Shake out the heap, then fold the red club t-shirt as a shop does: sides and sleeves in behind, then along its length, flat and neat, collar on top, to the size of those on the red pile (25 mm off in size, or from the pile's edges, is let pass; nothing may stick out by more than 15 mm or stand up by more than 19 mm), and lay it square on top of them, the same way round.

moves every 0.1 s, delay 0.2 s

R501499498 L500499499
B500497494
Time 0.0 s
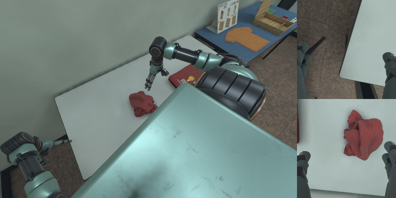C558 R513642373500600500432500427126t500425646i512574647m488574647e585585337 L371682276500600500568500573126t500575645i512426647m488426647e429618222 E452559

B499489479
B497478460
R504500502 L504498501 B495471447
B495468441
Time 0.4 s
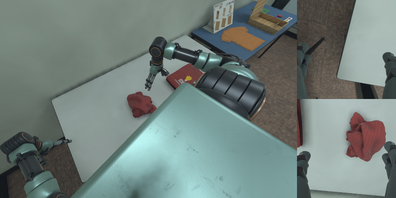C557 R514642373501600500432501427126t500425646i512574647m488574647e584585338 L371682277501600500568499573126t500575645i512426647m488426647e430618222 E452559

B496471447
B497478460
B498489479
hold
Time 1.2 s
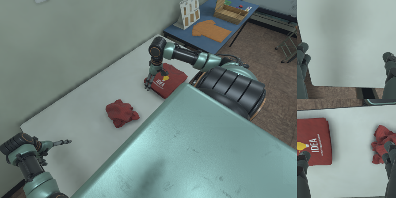C558 R513642372500600500432500427126t500425646i512574647m488574647e585586337 L370682276500600500568500573126t500575645i512426647m488426647e429618223 E452559

hold
hold
hold
hold
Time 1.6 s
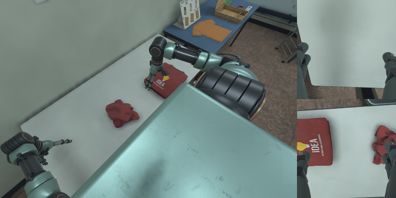C558 R513642372500600500432500427126t500425646i512574647m488574647e584585336 L370682276500600500568500573126t500575645i512426647m488426647e428618221 E452559

hold
E505499
E526497
E558494
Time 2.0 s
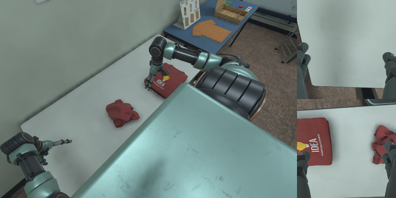C558 R513642373500600500432500427126t500425646i512574647m488574647e585585337 L371682276500600500568500573126t500575645i512426647m488426647e429618222 E452559

E592490
E616487
E624486
E611488
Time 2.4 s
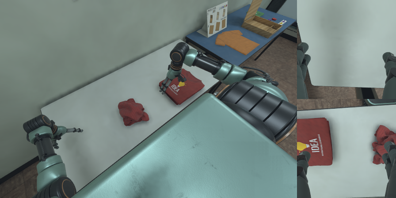C556 R546643365500600500416500445126t500425646i512574647m488574647e606586313 L384682306500600500583500555126t500575645i512426647m488426647e427619239 E466558

E582491
hold
hold
hold
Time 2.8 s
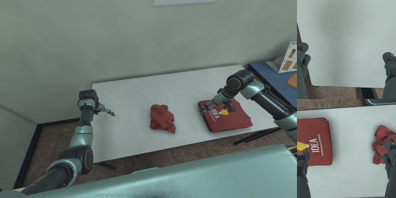C553 R597643333500600500401500486126t500425646i512574647m488574647e629586260 L425683348500600500599500514126t500575645i512426647m488426647e436619270 E492555

hold
hold
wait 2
R484507499t500502500i500499500m500499500
R468515500t500508503i500494502m500494502
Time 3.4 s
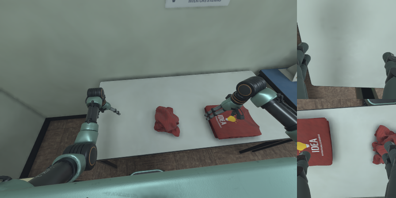C553 R601643328500600500400500491126t500425646i512574647m488574647e630587254 L430683352500600500600500509126t500575645i512426647m488426647e438619272 E494554

R457519501t500503500i500497500m500497500
R457518501t500507499i500492499m500492499
R458518500t500505500i500499500m500499500
R460518500t500513503i500491502m500491502
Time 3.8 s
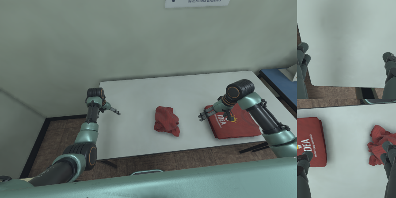C553 R591649329500600500400500491123t500430647i512570648m488570648e617604255 L430683352500600500600500509126t500575645i512426647m488426647e437619273 E494554

R460518500t500503499i500496499m500496499
R460518500500501500500t500507498i500491499m500491499
R460518501i500493498m500493498
R460519501t500501500i500499500m500499500
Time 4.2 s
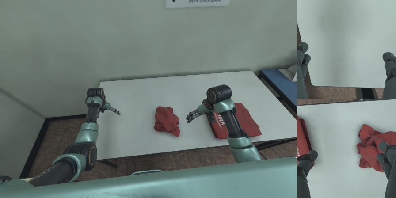C553 R574657330500600500400500491106t500439648i512562648m488562648e592622256 L431683352500600500600500509126t500575645i512426647m488426647e438619272 E494554

R460518501t500511501i500491501m500491501
R461519501t500502500i500495500m500495500
R466521501i500497499m500497499
R472522500t500499499i500498499m500498499
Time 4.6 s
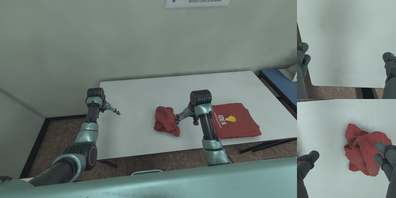C553 R560664330500600499400500492099t500442646i512558647m488558647e567628255 L431683352500600500600500509126t500575645i512426647m488426647e438619272 E494554

R476523499t500501500
R479523500t500503500
R486522500t500510500i500491500m500491500
R495521499t500521499i500483500m500483500
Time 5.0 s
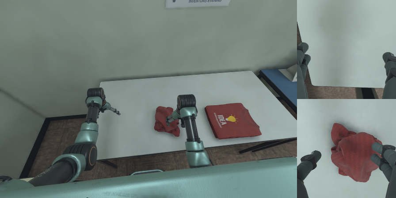C553 R547673331500600499400500491090t500445646i512552646m488552646e552629253 L431683352500600500600500509126t500575645i512426647m488426647e438619272 E494554

R500521499t500500499i500501500m500501500
R501521499t500493500
R501521499t500489500
R501520499
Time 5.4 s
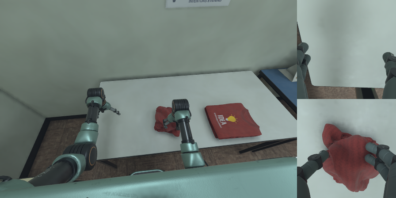C553 R542683331500600499400500492065t500459645i512541647m488541647e549628252 L431683352500600500600500509126t500575645i512426647m488426647e438619272 E494554

R500521499
R500519499
R500512499
hold
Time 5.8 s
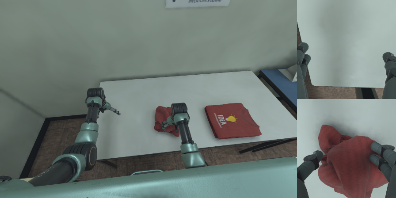C553 R542692331500600499400500492085t500449646i512550646m488550646e550628252 L431683352500600500600500509126t500575645i512426647m488426647e438619272 E494554

hold
hold
hold
hold
R501499498
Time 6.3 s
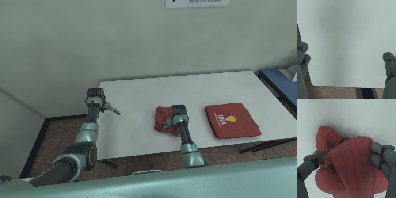C553 R542696331500600500400500492085t500449646i512550646m488550646e550628253 L431683352500600500600500509126t500575645i512426647m488426647e438619273 E494554

hold
R501499499
Rm500500501
hold
hold
hold
hold
hold
Rm500500499
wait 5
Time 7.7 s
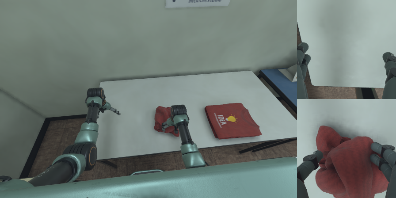C553 R542695331500600500400500492085t500449646i512550646m488550646e550628252 L431683352500600500600500509126t500575645i512426647m488426647e438619272 E494554

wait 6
Rm500500501
hold
hold
R500502500t500502500i500498500m500499500
R500505500501500499500t500510500i500490500m500491500
R500506500t500512500i500488500m500489499
R500506499i500488500m500489500
Rt500505500i500489500m500488500
Rt500503500i500495500m500495500
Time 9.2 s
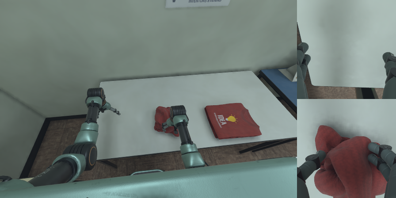C553 R542697331501600500400501491071t500456646i512543646m488545647e550628252 L431683352500600500600500509126t500575645i512426647m488426647e438619272 E494554

Rt500504500i500496500m500495500
Rt500505500i500495500m500495500
Rt500505500
Rt500505500i500495500m500495500
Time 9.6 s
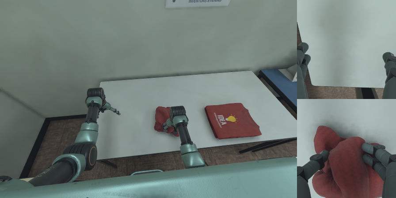C553 R542698331501600500400501492057t500462646i512535646m488536647e550628253 L431683352500600500600500509126t500575645i512426647m488426647e438619272 E494554

Rt500505500i500495500m500495500
Rt500505500i500495500m500495500
Rt500505500i500495500m500494500
Rt500505500i500495500m500494500
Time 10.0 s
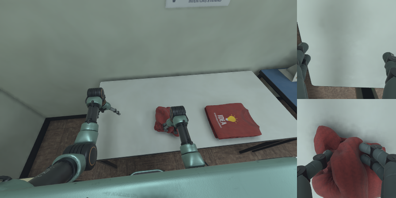C553 R542698331501600500400501492046t500467646i512529647m488532647e550628253 L431683352500600500600500509126t500575645i512426647m488426647e438619272 E494554

Rt500505500i500495500m500494500
Rt500505500i500495500m500494500
Rt500506500i500495500m500494500
Rt500506500i500495500m500494500
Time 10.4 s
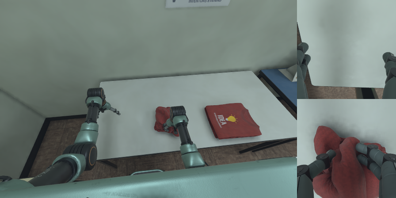C553 R542698331501600500400501492035t500473646i512523647m488526647e550628253 L431683352500600500600500509126t500575645i512426647m488426647e438619272 E494554

Rt500506500i500495500m500494500
Rt500506500i500495500m500493499
Rt500506500i500495500m500493499
Rt500506499i500495500m500493499
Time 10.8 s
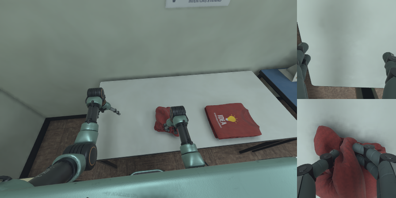C553 R542698331501600500400501492023t500479646i512518647m488521647e550628253 L431683352500600500600500509126t500575645i512426647m488426647e438619272 E494554

Rt500506500i500495500m500494500
Rt500506500i500495500m500494500
Rt500506500i500495500m500494500
Rt500507499i500494500m500492499
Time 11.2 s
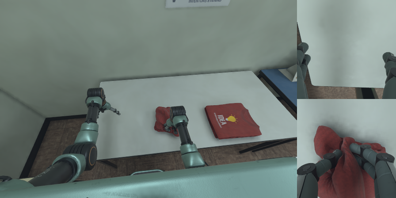C553 R542698331501600500400501492014t500484646i512513647m488516647e550628253 L431683352500600500600500509126t500575645i512426647m488426647e438619272 E494554

Rt500508499i500494500m500492499
Rt500503498i500493499m500491498
Rt500503498i500492498m500496498
Rt500510496i500493497m500491497
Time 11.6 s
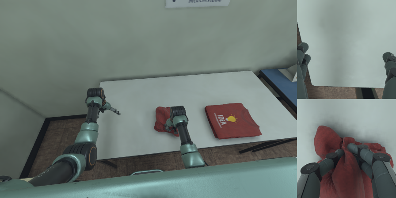C553 R542698331501600500400501492007t500488647i512509648m488513648e550628253 L431683352500600500600500509126t500575645i512426647m488426647e438619272 E494554

Rt500523489i500485492m500483492
Rt500533481i500478487m500474487
Rt500535478i500474485m500472485
Rt500534479
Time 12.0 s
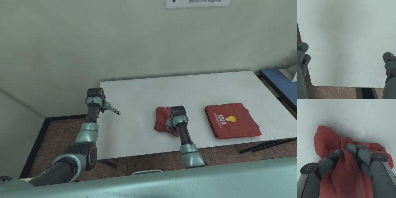C553 R542698331501600500400501492004t500488647i512507647m488511648e550628253 L431683352500600500600500509126t500575645i512426647m488426647e438619272 E494554

hold
Rt500533479
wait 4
R500492500501500501500
R500485500501500502500
R499481500501500503500
R499481500502500503500
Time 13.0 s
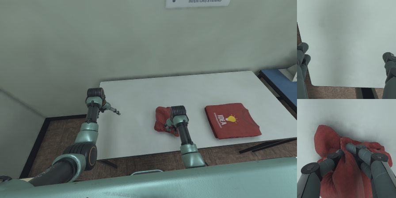C553 R542696332500600501400500492002t500489646i512506647m488511648e550628252 L431683352500600500600500509126t500575645i512426647m488426647e438619272 E494554

R499480500502500503500
R499480500502500502500
R499480501502500502500
R498480501502500503500
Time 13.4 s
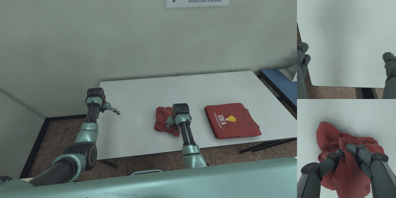C553 R541688332496600503400496492002t500489646i512506647m488511648e551629251 L431683352500600500600500509126t500575645i512426647m488426647e438619272 E494554

R497474504504500505500
R496469507506501507500
R495466510507501509500
R494464510507500509500
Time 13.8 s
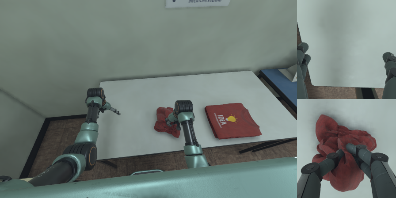C553 R540679334490599508401491491002t500490646i512506647m488511648e552629250 L431683352500600500600500509126t500575645i512426647m488426647e438619272 E494554

R494464510508500509500
R494465510508500509500
R494465510508500509500
R494465510507500509500
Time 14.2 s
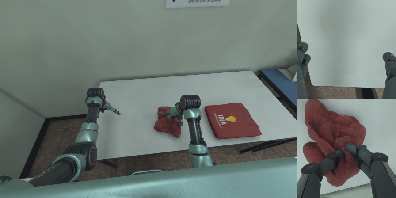C553 R537667338480596517402481491002t500490646i512506647m488511648e555629251 L431683352500600500600500509126t500575645i512426647m488426647e438619272 E494554

R494465510507500509500
R494466510508500509500
R494465510508500509500
R494465509508500509500
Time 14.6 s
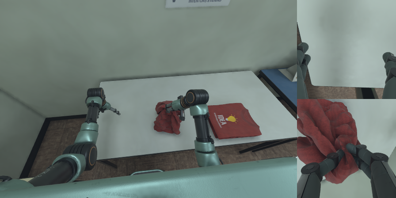C553 R535652343468591527405470488002t500490646i512506647m488511648e561629253 L431683352500600500600500509126t500575645i512426647m488426647e438619272 E494554

R494465509508500509500
R494465509507500509500
R493462508507499508500
R492457507507499508500
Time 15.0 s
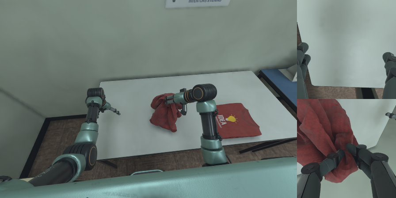C553 R532636348456581538410459484002t500490646i512507647m488511648e567628257 L431683352500600500600500509126t500575645i512426647m488426647e438619272 E494554

R492454506507500508500
R492454506506500508500
R492455506506500507500
R492454506506500507500
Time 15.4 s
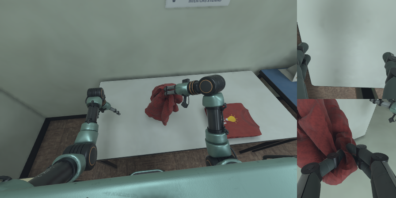C553 R529621351448573544415452480002t500490646i512507647m488511648e571626263 L431683352500600500600500509126t500575645i512426647m488426647e438619272 E494554

R492455505507500508500
R492455505507500508500
R492454506507500508500
R491454506506500507500
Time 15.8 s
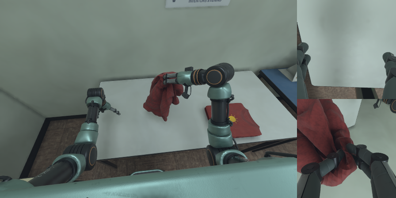C553 R525603354441564550420445476002t500490646i512507647m488511648e573623272 L431683352500600500600500509126t500575645i512426647m488426647e438619272 E494554

R491455506506500507500
R491454506507500508500
R492456505507500508500
R492455505506500508500
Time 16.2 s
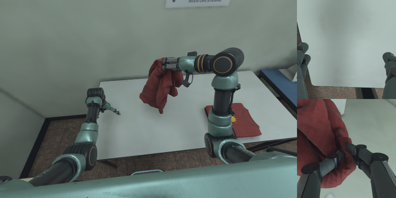C553 R521581358435551556427439470002t500490646i512507647m488511648e572619283 L431683352500600500600500509126t500575645i512426647m488426647e438619272 E494554

R492455505506500507500
R491455506507500507500
R491454506507500508500
R491455505506500508500
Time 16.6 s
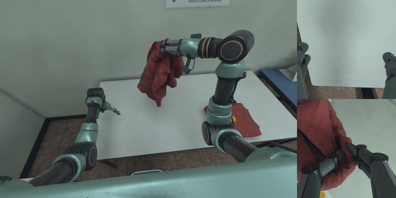C553 R518563361430539560433435464002t500490646i512507647m488511648e570613293 L431683352500600500600500509126t500575645i512426647m488426647e438619272 E494554

R492455505506500507500
R492455505507500507500i500474485
R492455505507500508500
R492455506507500508500
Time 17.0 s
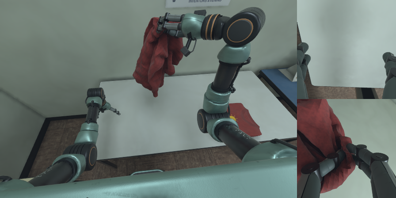C553 R514546363427528562439432459002t500490646i512507647m488512648e565605302 L431683351500600500600500509126t500575645i512426647m488426647e438619272 E494554

R492456506507500507500
R492457505506500507500
R495473502504500505500
hold
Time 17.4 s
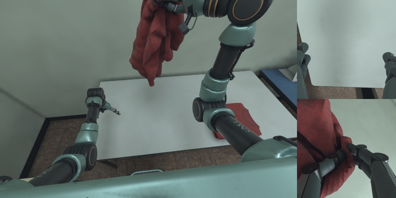C553 R511526367424513564447430452002t500490645i512507647m488512648e559596310 L431683351500600500600500509126t500575645i512426647m488426647e438619272 E494554

hold
R501499498
hold
hold
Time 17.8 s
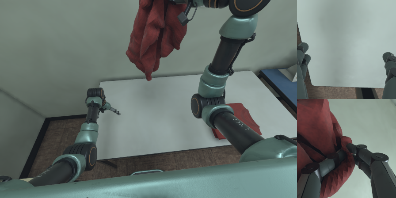C553 R510521367424509564450429450002t500490645i512507647m488512648e557593312 L431683351500600500600500509126t500575645i512426647m488426647e438619272 E494554

hold
hold
hold
hold
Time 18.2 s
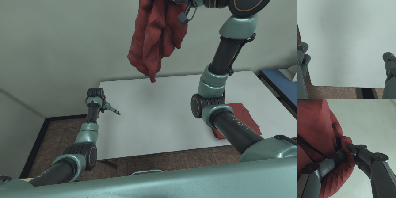C553 R510521367424509564450429450002t500490645i512507647m488512648e557593312 L431683351500600500600500509126t500575645i512426647m488426647e438619272 E494554

hold
hold
hold
hold
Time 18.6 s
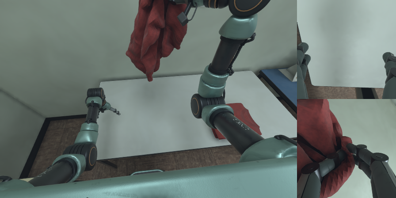C553 R510521367424509564450429450002t500490645i512507647m488512648e557593312 L431683351500600500600500509126t500575645i512426647m488426647e438619272 E494554

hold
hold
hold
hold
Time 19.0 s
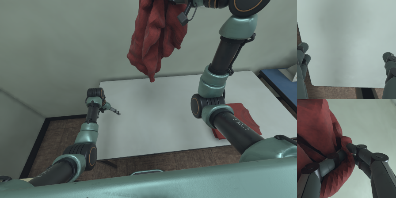C553 R510521367424509564450429450002t500490645i512507647m488512648e557593312 L431683351500600500600500509126t500575645i512426647m488426647e438619272 E494554

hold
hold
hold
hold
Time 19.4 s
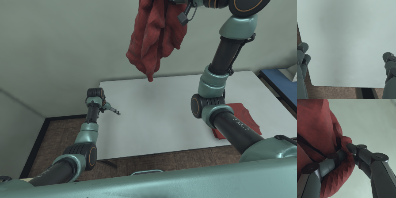C553 R510521367424509564450429450002t500490645i512507647m488512648e557593312 L431683351500600500600500509126t500575645i512426647m488426647e438619272 E494554

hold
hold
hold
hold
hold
